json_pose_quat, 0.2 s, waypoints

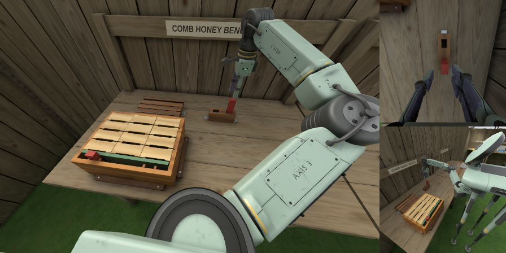R 758 -124 191, -1 0 -100, 100 -2 -1, 40. Base. Head 8 49. Camera 234 11 519, 65 9 -75, 14 -99 0
{"arm": {"position": [0.758, -0.124, 0.191], "rotation": [0.002, -0.714, -0.701, 0.003], "gripper": 0.040}, "base": [0.000, 0.000, 0.000], "head": [0.142, 0.850]}

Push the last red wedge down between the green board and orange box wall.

{"arm": {"position": [0.760, -0.124, 0.180], "rotation": [-0.001, -0.714, -0.701, 0.003]}}
